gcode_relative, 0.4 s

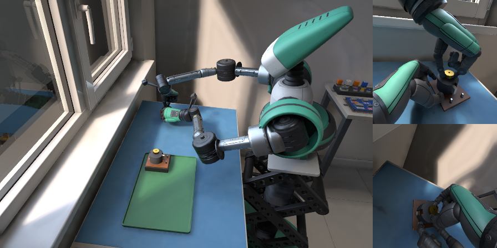R 621 -216 57, 1 0 -100, -5 -100 0, 10, tips 12 29 124, 15 63 125, 7 45 63, -10 42 57, -22 41 51. L 604 -182 25, 41 -60 -68, -91 -33 -25, 23, tips 16 -20 124, 15 -74 126, 6 -44 74, -10 -40 66, -21 -39 60. Base. Camera 195 963 835, 21 -79 -58, -96 -29 4

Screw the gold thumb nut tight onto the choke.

T1 G91 G1 X-0.4 Y-0.1 Z-0.4 A0.2 B-0.2 C-5.5 S0.0
T1 M100 (thumb) 0.9 0.1 -0.2
T1 M100 (index) -0.3 -1.2 0.2
T1 M100 (ring) 0.4 1.1 -1.1
T2 G91 G1 X0.0 Y0.0 Z0.0 A0.0 B0.0 C0.0 S38.2
T2 M100 (thumb) -0.4 1.5 -0.5
